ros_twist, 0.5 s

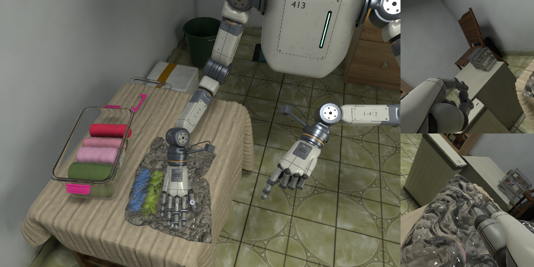R 423 -265 495, 11 1 -99, 95 28 11, 30, tips 55 104 74, 27 143 97, 5 154 101, -18 145 97, -40 123 86. L 428 22 708, 33 -12 -93, -87 35 -35, 0, tips 32 -78 94, 29 -110 121, 5 -40 64, -10 -38 58, -22 -38 55. Camera 979 1 1458, -65 -23 -72, -31 95 -2

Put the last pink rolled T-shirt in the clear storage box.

right_twist: {linear: {x: 0.048, y: -0.025, z: -0.004}, angular: {x: 0.00, y: 0.00, z: 0.00}}
right_gripper: {position: 0.029}
right_thumb: {thumb_x: 0.000, thumb_y: 0.000, thumb_z: 0.000}
right_index: {index_x: 0.000, index_y: 0.000, index_z: 0.000}
right_middle: {middle_x: 0.000, middle_y: -0.002, middle_z: 0.002}
right_ring: {ring_x: 0.000, ring_y: 0.000, ring_z: 0.000}
right_little: {little_x: 0.000, little_y: 0.000, little_z: -0.002}
left_twist: {linear: {x: 0.000, y: 0.000, z: 0.000}, angular: {x: 0.00, y: 0.00, z: 0.00}}
left_gripper: {position: 0.000}
left_thumb: {thumb_x: 0.000, thumb_y: 0.000, thumb_z: 0.000}
left_index: {index_x: 0.000, index_y: 0.000, index_z: 0.000}
left_middle: {middle_x: 0.000, middle_y: 0.000, middle_z: 0.000}
left_ring: {ring_x: 0.000, ring_y: 0.000, ring_z: 0.000}
left_little: {little_x: 0.000, little_y: 0.000, little_z: 0.000}
